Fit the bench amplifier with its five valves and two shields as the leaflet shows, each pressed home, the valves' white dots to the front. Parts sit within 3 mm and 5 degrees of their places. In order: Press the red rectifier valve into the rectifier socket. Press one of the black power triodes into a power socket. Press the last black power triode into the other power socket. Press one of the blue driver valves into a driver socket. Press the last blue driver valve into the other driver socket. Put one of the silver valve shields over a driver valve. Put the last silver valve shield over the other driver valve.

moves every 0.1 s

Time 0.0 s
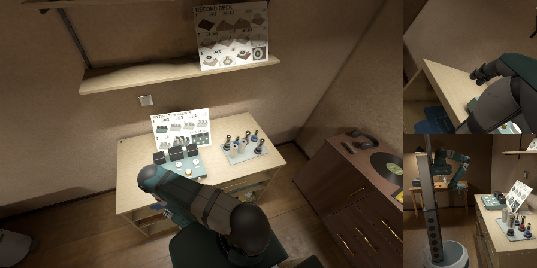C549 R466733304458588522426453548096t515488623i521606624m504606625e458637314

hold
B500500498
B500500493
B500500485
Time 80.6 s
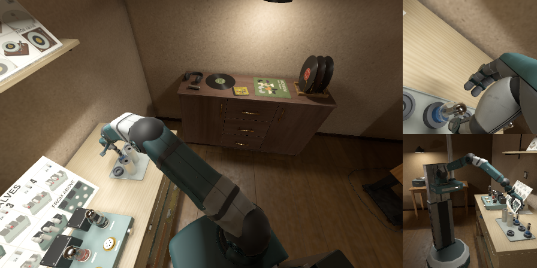C549 R383685380507599510412502547049t515515624i521579625m504579625e466585318

R497507522
R499504512502499500500
R500502505
hold
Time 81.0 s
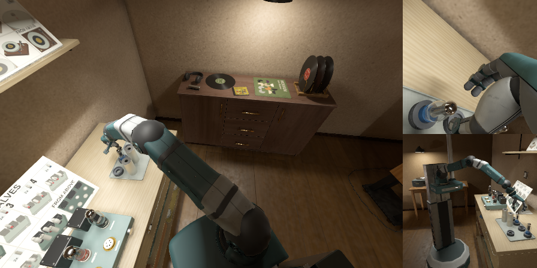C549 R382686385507599514411500545049t515515624i521579625m504579625e466590321

hold
hold
R500504499
R500510499
R500516499
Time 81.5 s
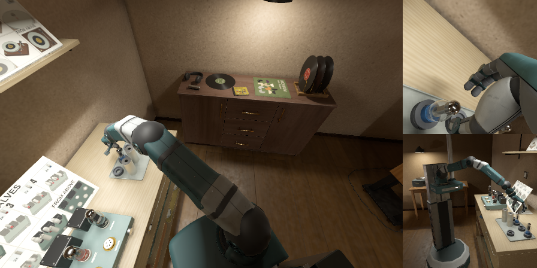C549 R382689385507599514411500545049t515515624i521579625m504579625e465591321

R500520500
R500522500
R500522500
R500518500
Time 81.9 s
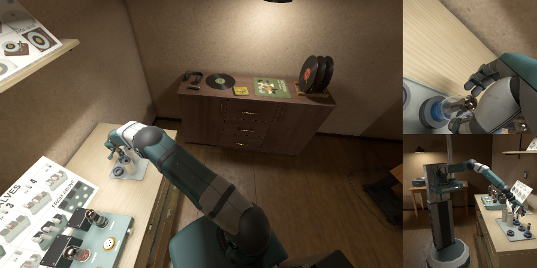C549 R382699385507599513411501545049t515515624i521579625m504579625e464597322

R500514500t500505500i500495500m500495500
R500509500
R501507499t500505500i500495500m500495500
R500504500t500504500i500495500m500495500
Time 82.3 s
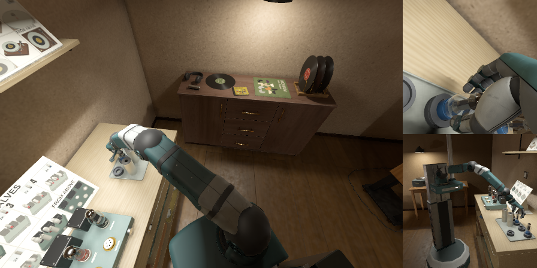C549 R382702385507599514411500545039t515520624i521573625m504573625e463600322

Ri500495500m500495500
Rt500503500i500495500m500495500
Rt500503500i500495500m500495500
Rt500503500i500495500m500495500
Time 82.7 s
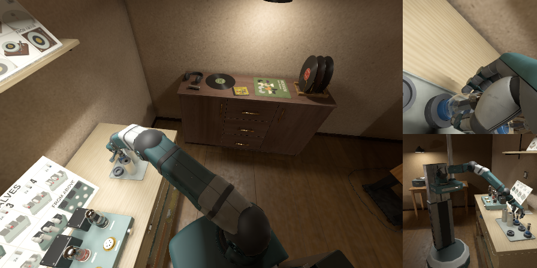C549 R382702385507599514411500545031t515522624i521568626m504568625e463601323

Rt500499500i500499500m499500500
Rt501509499i499495499m500498499
Rt501518496i499490497m500496498
Rt502524493i499486495m500493497
hold
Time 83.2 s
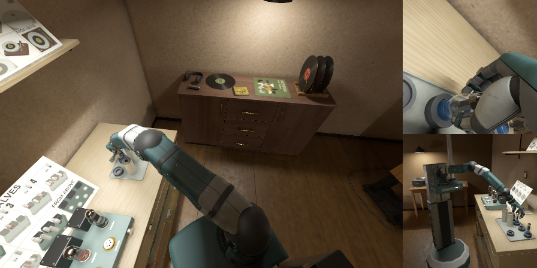C549 R382702385507599514411500545028t515524624i521567625m504567625e463601323

R501499500t502523493i500484495m500491497
R501491500t502522494
R500482499
R501474496498502501500
